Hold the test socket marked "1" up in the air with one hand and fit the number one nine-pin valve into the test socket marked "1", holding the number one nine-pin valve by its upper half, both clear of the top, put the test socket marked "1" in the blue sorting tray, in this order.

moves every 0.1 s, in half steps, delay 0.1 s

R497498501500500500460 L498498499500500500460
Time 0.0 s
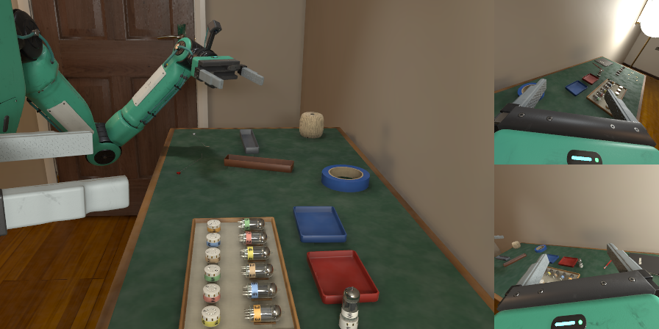C522 R472534330587508548548500412110e383611316 L498549503563518424424495436110e397603549

R498500504500500500460 L498500495501498503460
R499504506499498502460 L500504487502498505460
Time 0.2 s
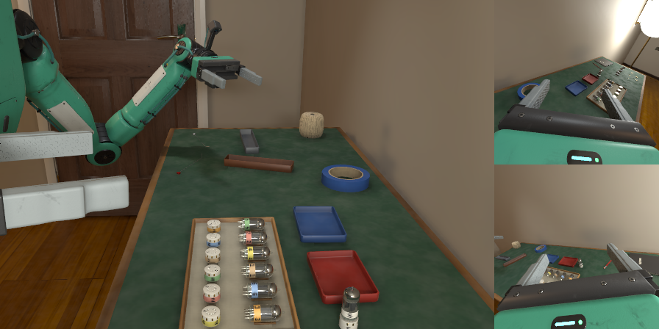C522 R472534330587508548548500412089e383612316 L498549502563519425424494435076e397603549

R501512516497494501460 L504512471505496512462
R503520529496492503469 L507522452510492519500
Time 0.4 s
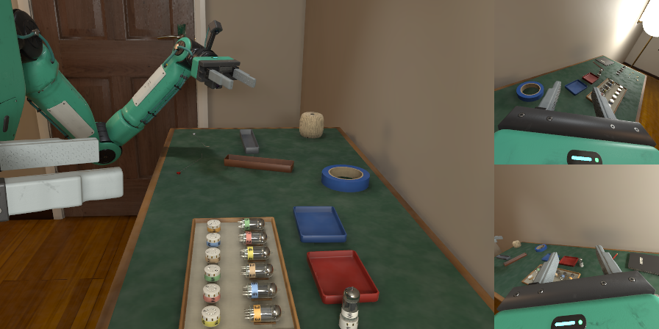C522 R472535331587509549549500413070e383612316 L499550500563521425425493435047e397603550

R505528539494488506500 L509528439512488524500
R506536548492486507500 L510530433515486528500
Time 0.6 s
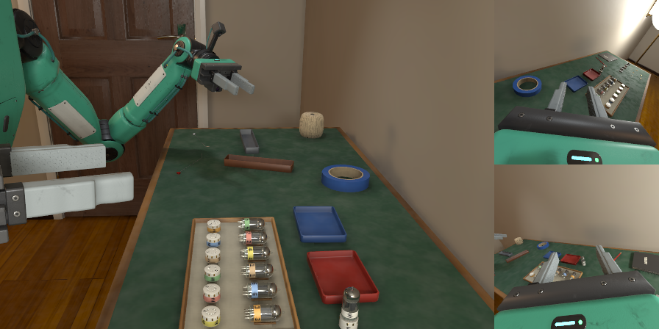C522 R473537335585510552552499415070e382612317 L500553494563529429428490432038e399601551

R507540556492484507500 L511532429514486530500e560482489
R507542560492482507500 L511532429514488530500e569486476
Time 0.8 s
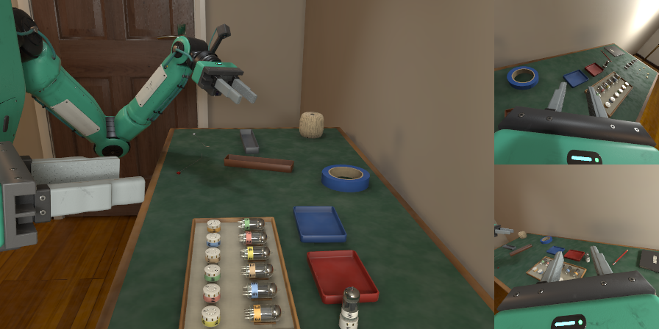C522 R474543342580515557558498419039e381613318 L502558485563543435434485426038e407598550

R507544560491482509500 L510532426514488530500
R507546560489482508500 L509530428515486531500
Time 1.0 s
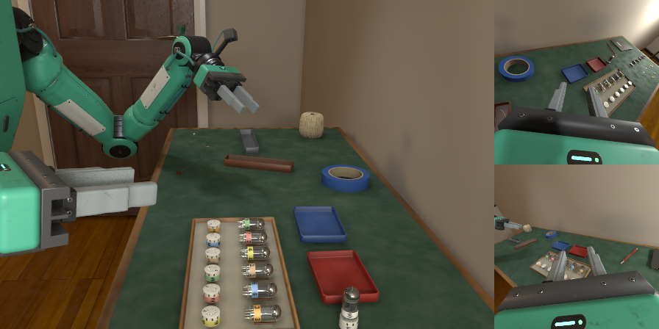C522 R475547347577519561563497422039e381613318 L503561479561551439438482423038e411598549

R505544559489482508500e507504508 L508530429514486533500
R505544559491480509500 L509530428513486532500
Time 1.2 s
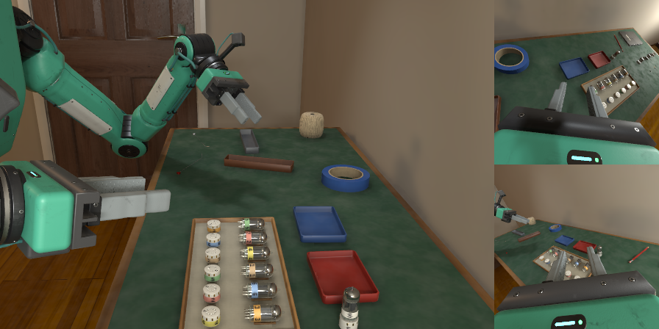C522 R476553355571525566569496428039e382613319 L504565469556563447447479418038e424595542

R507544560492480507500 L509532428514488530500
R507544560492482507500 L506530429515488531500
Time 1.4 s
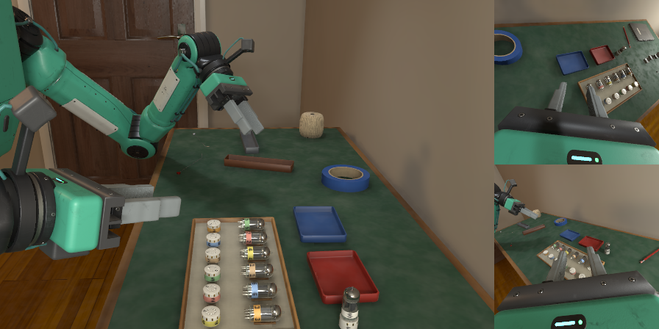C522 R478558362565529571575496434039e383613320 L505569461551572453453478414038e431593536

R505544559491482509500 L507526427514488530500e572474436
R502496492500502500500 L505506503501500503500
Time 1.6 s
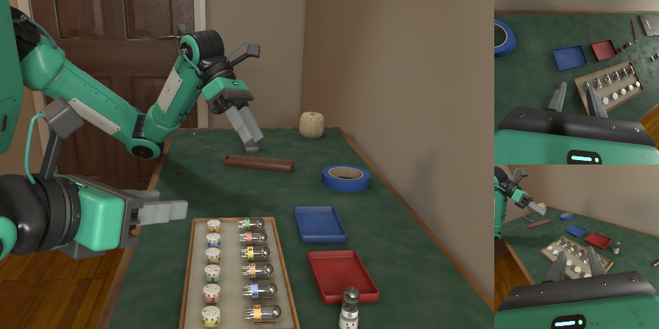C522 R478562367560532573578496437039e384613320 L505569458549575455455478413038e434592533

hold
R499488486
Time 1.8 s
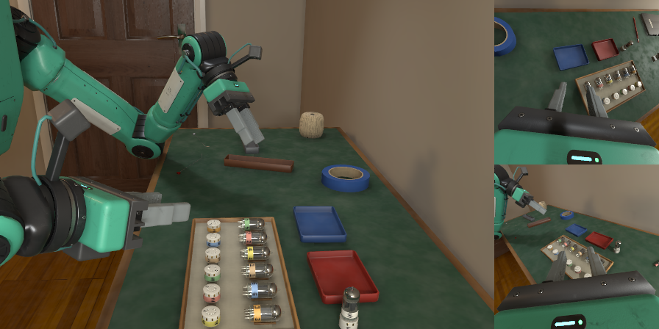C522 R477560364562530572576496436039e384613320 L505570458548576456455478413038e434592533

R505500503 L501500503
hold
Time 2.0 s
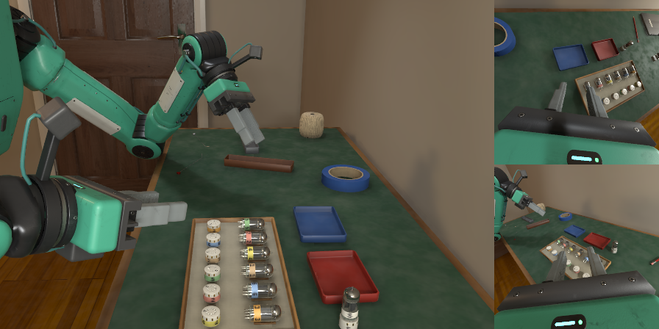C522 R478560364562530572576496436039e383613319 L505570458548576456455478413038e434592533

R500498504 L501500503
Le502490513
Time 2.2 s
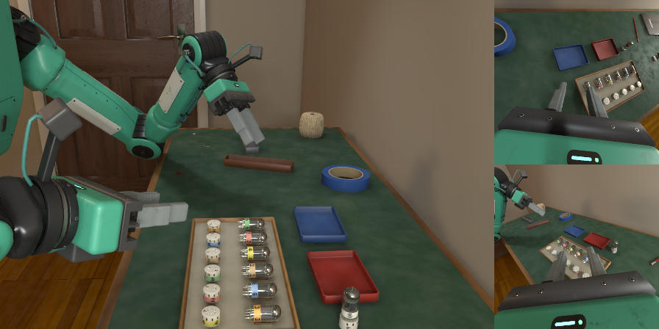C522 R478560364562530572576496436039e383613319 L505570458548575456455478413038e434592533

Le504482522
L498498504500500500500e503480524
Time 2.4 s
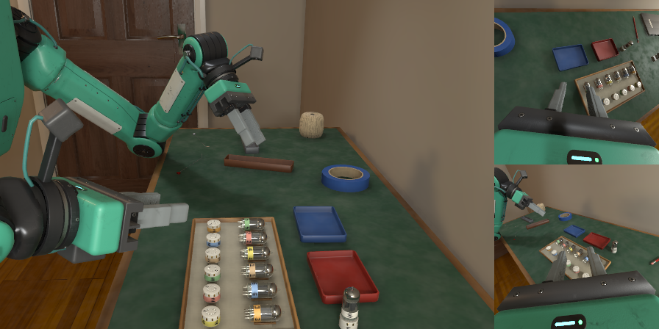C522 R478560364562530572576496435039e383613319 L506571458548576456455478413038e434592534

R494494499501500498500
hold
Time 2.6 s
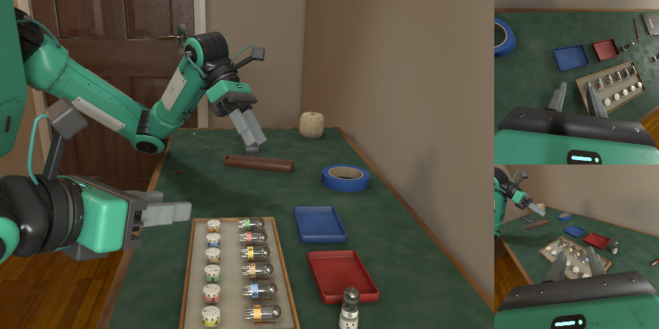C522 R478560364563530572576496435039e383613319 L506571458548575456455478413038e435589537

R497498501 L496498503
L501500503
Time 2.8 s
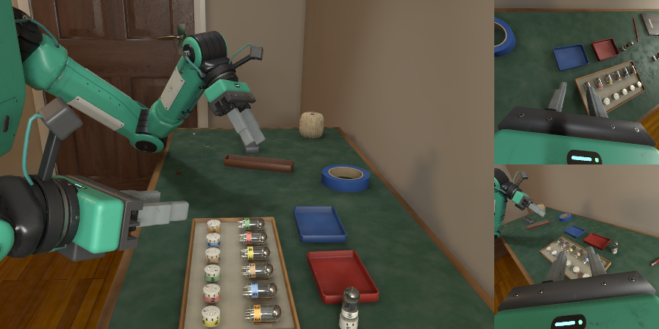C522 R478560364563530572576496435039e383613320 L505571458548575456455478413038e435589537

L498498499
R498490499e503490499 L496488498e501492498
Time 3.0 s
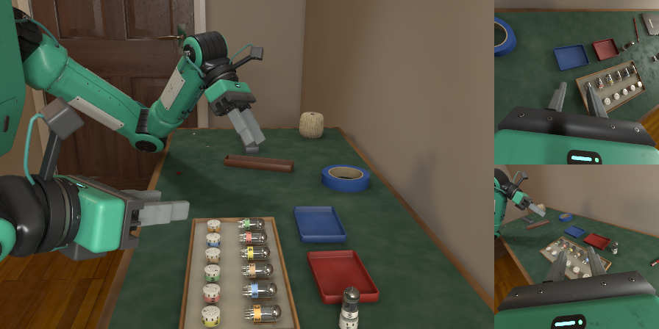C522 R478560364563530572576496435039e383613320 L506571458548575455455477413038e434589537

R496474498e501474498 L497474501e500476500
R496458500e503462499 L497458501e503462499
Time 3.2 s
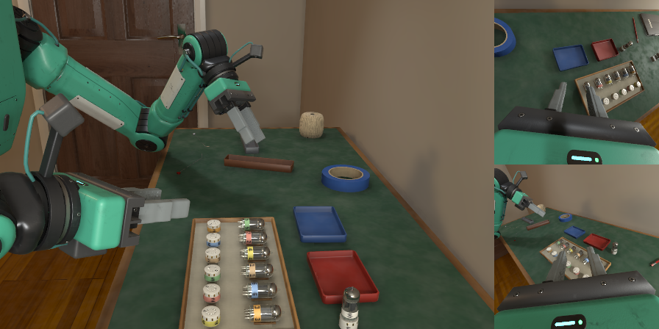C522 R478558364563530572576496435039e383613320 L506569458548575455455477413038e435589537

R497450501e508456497 L497450501e505456498
R499450502e508456497 L497450501e505454498
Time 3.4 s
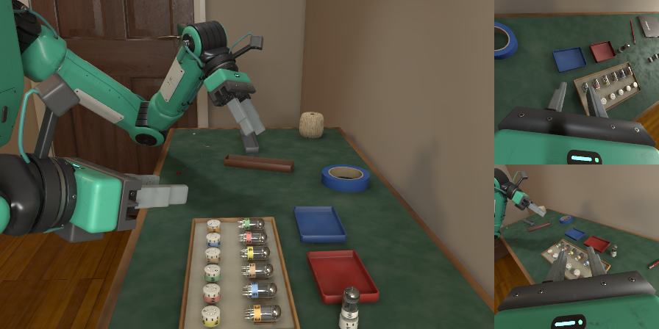C522 R478553364563530572576496435039e383609319 L505564458548575456455478413038e435584537

R499456502e504458500 L500454500e503458499
R497466501e495462504 L498466499e496464500
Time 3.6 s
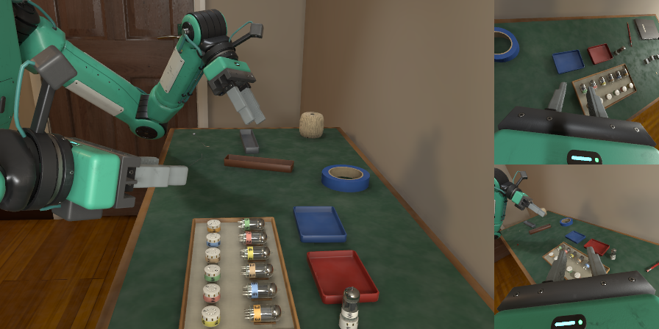C522 R478548364563530572576496435039e384604319 L505559458548576456455478413038e435579537

R497482501e492474507 L497482501e493478501
hold
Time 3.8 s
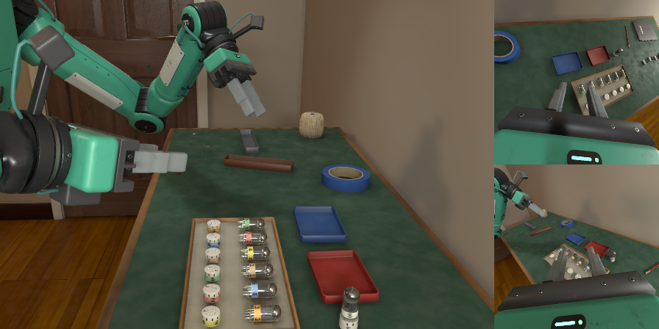C522 R478545364563530572576496435039e383598320 L505555458548575455455478413038e434574537

hold
hold
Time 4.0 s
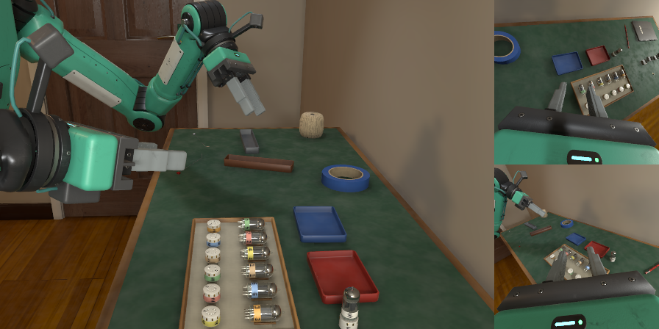C522 R478545364563530572576496435039e383598320 L505556458548575455455478413038e434574537

R498496499
hold
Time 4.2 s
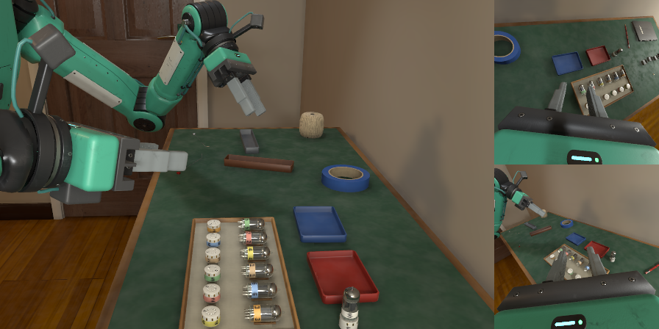C522 R478545364563530572576496435039e383598320 L506556458548576455455478413038e434574537

R498502504 L498502495501498503500
R499510511499498502500 L500508487503498506500
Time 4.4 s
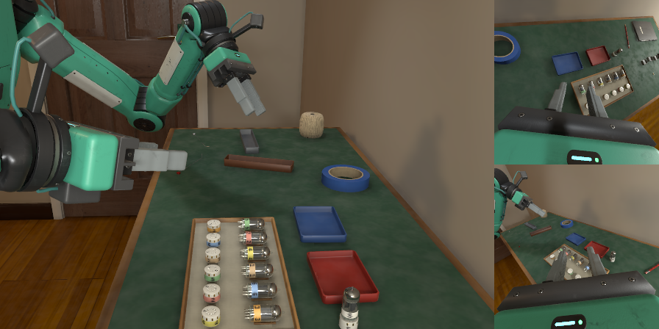C522 R478545364563530572576496435039e383598320 L505556458548576456455477413038e434574537

R501522519496494503500 L502518471505496512500
R501532528494492503500 L505528455509492518500
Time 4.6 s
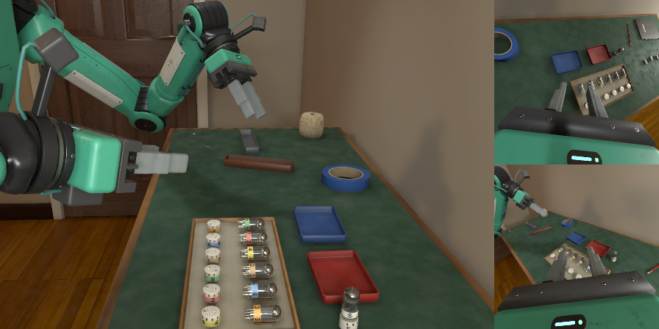C522 R478547367561531573578496437039e383599320 L506558455545579458458477412038e437574534

R503544538493488505500 L506536442511488522500
R504554548492486507500 L505540435514488525500e551474446
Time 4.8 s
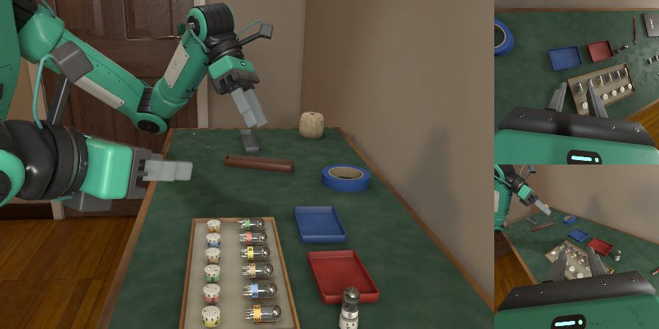C522 R479551369558534574579496439039e383599320 L507561451541583462462477410038e439574531

R504560552492484507500 L506542433512488529500e554464449
R504562552492484507500 L507542436512486529500e553460451
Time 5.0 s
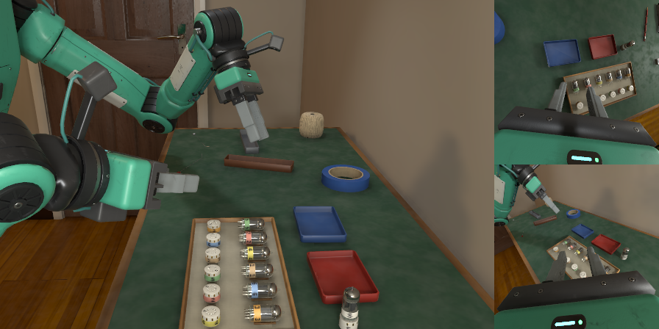C522 R480557375553537576583496444039e383599321 L507566443534588468469479408038e445571525

R504562552492484507500 L506542433513486527500e553454451
R504560552492484507500 L505540435513488527500e548456444
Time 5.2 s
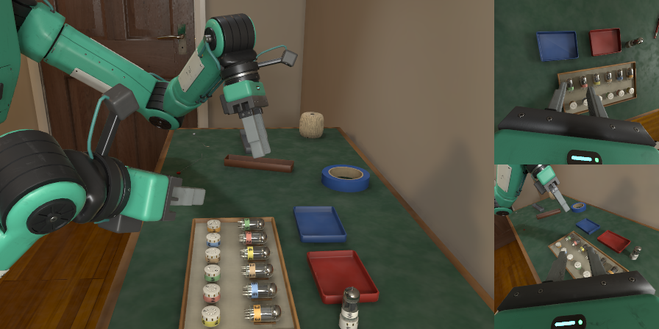C522 R480565380547541578586497449039e383600323 L508571436525593474476480405038e450567519

R504562552492484507500 L505540435512488529500e543458435
R504562552492484507500 L506540433512488529500e538462427
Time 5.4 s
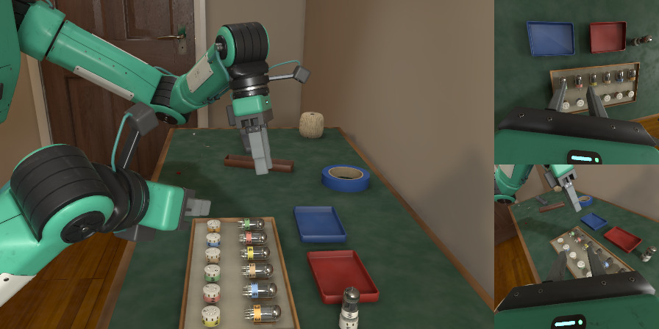C522 R481571386541544580589498455039e385600324 L509576428516597480482483403038e455562513

R503560549492486507500 L506540433513488527500e536460424
R504556548493488505500 L506540433513486527500e530460417
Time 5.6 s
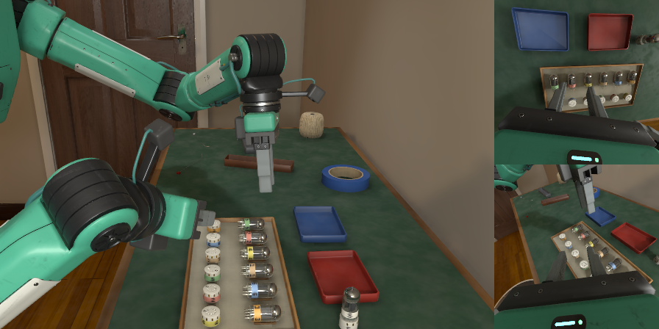C522 R482579392535548581592499460039e386601326 L510580421506599485489486402038e460558505

R505552539494492503500 L506538433513486527500
R504548531496494503500 L506536433511488526500
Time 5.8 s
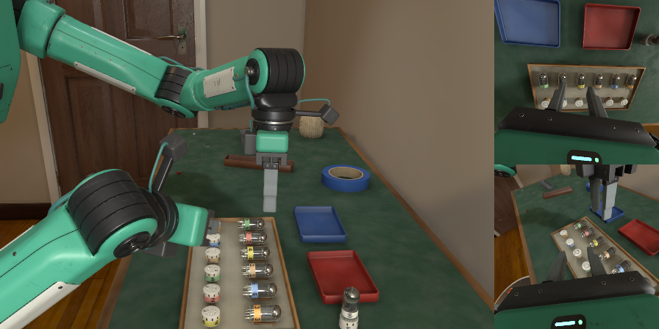C522 R483585397531550581593500464039e388602328 L511585413496599490495490401038e463554496

R503540524e502508522 L504534437512488524500
R503532520e499508520 L505530444511490522500
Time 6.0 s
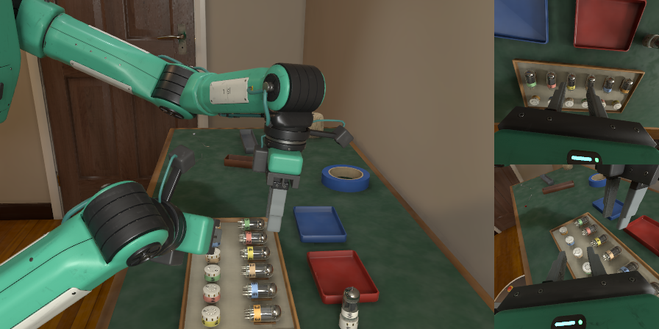C522 R483590399529552581594501466039e388602330 L511589406486599495500495400038e464551485

R502522513e501504512 L502522458507492517500
R501510507498500499500e503502506 L500512478503494508500
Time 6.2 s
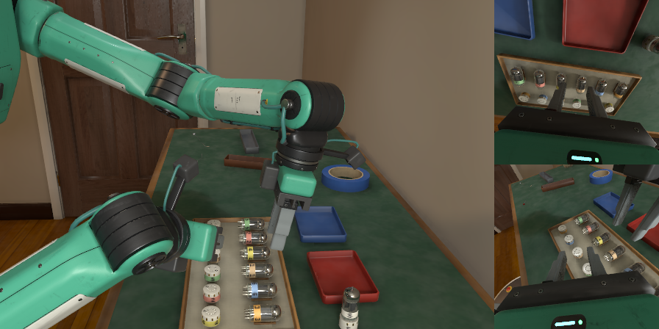C522 R484594401529551581594501466039e387603332 L512593399477597498504499400038e464548473

R499504506 L500504491501498503500
R498500504 L498500499
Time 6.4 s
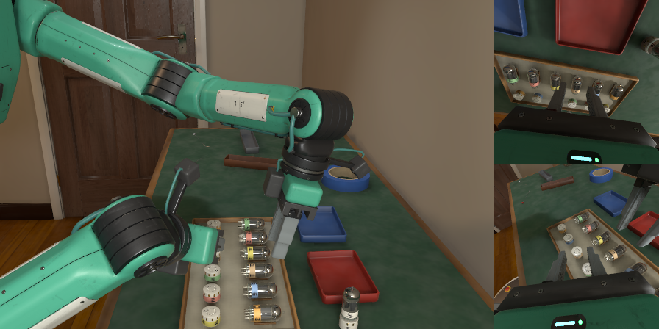C522 R484595402529552580594500466039e387604333 L512594397475597499506500400038e463546467

hold
hold
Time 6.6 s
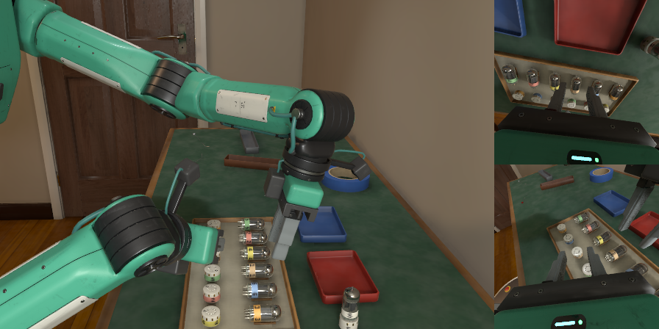C522 R484595402529552580594500466039e387604333 L512594397475597499506500400038e463546467

hold
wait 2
R496496503 L495496504
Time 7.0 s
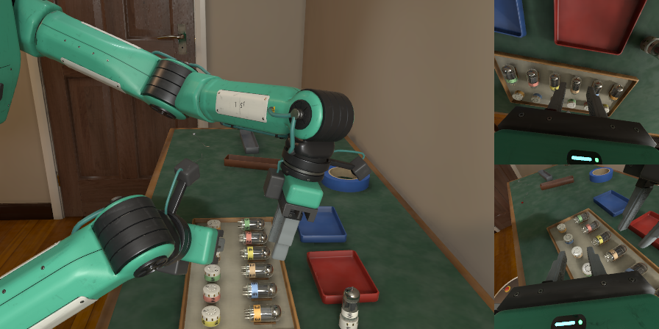C522 R484595402529552580594500466039e387604333 L512594397475597499506500400038e463546467

hold
hold
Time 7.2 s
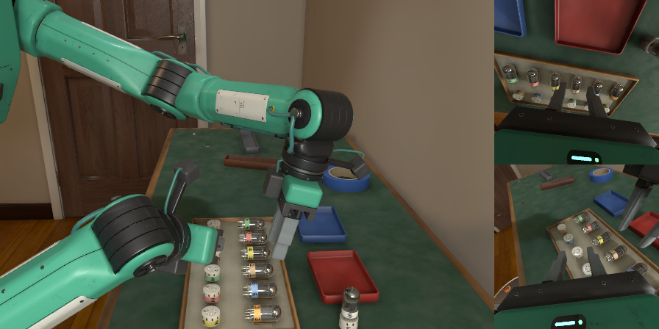C522 R484594402529552580594500466039e387604333 L512594397475597499506500400038e463546467

hold
R499502506
R500508509
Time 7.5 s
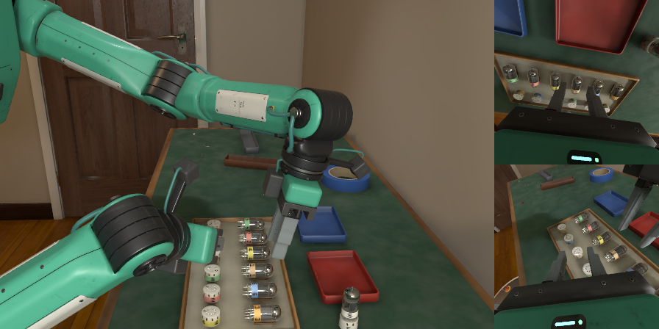C522 R484595402529552580594500466039e387604333 L512594397475597499506500400038e463546468

R501516514
R503524520
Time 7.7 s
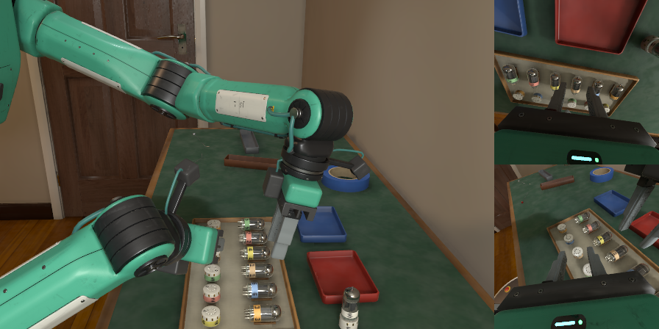C522 R484595402529552580594500466039e387604333 L512594397475597499506500400038e463546468

R505530525500498500500
R505530525
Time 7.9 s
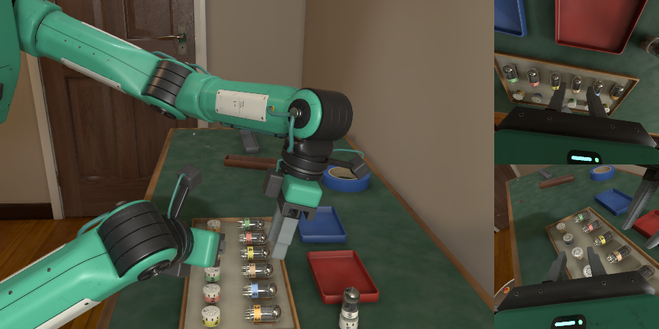C522 R485599405529552581594500466039e387604335 L512594397475597499506500400038e463546468

R505524521
R503516515
